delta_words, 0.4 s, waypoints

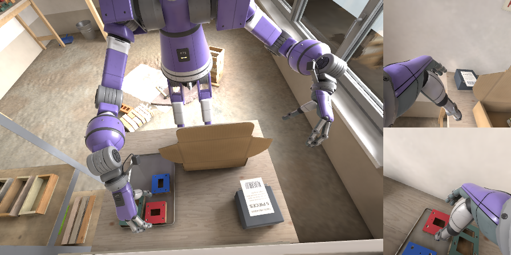R -211 603 104, 31 95 2, 6 1 -100, 80, tips 15 -1 124, 24 94 126, 7 94 126, -10 40 66. L 300 500 321, -65 71 -27, -30 9 95, 96, tips 15 12 123, 21 -106 124, 4 -106 125, -13 -107 122. Base. Camera 690, -9 81 58, 99 10 0

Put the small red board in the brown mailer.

R right 7 down 59 tipaway 0i500500500m500500500r500500500 L right 0 B500500500
